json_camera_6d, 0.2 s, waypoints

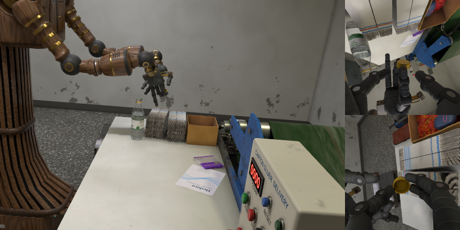R -53 -126 1675, 31 56 76, -8 82 -57, 25, tips 0 -23 145, 23 13 147, 0 20 146, -23 85 142. L -53 -157 1710, 18 76 -62, 93 -33 -13, 46, tips 0 33 145, 23 -103 129, 0 -31 146, -23 -103 129. Camera 662, 8 -94 -32
{"right": {"position": [-0.053, -0.126, 1.675], "rotation": [0.946, -0.113, -0.303, -0.085, 0.818, -0.569], "gripper": 0.025, "thumb": [0.000, -0.023, 0.145], "index": [0.023, 0.013, 0.147], "middle": [0.000, 0.020, 0.146], "ring": [-0.023, 0.085, 0.142]}, "left": {"position": [-0.053, -0.157, 1.710], "rotation": [0.308, 0.559, 0.770, 0.934, -0.333, -0.131], "gripper": 0.046, "thumb": [0.000, 0.033, 0.145], "index": [0.023, -0.103, 0.129], "middle": [0.000, -0.031, 0.146], "ring": [-0.023, -0.103, 0.129]}}

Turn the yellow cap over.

{"right": {"position": [-0.052, -0.126, 1.674], "rotation": [0.951, -0.114, -0.288, -0.076, 0.816, -0.573], "gripper": 0.011, "thumb": [0.000, -0.017, 0.144], "index": [0.023, 0.010, 0.145], "middle": [0.000, 0.014, 0.145], "ring": [-0.023, 0.085, 0.142]}, "left": {"position": [-0.049, -0.141, 1.696], "rotation": [0.315, 0.557, 0.769, 0.933, -0.332, -0.141], "gripper": 0.046, "thumb": [0.000, 0.032, 0.145], "index": [0.023, -0.102, 0.130], "middle": [0.000, -0.030, 0.147], "ring": [-0.023, -0.102, 0.130]}}
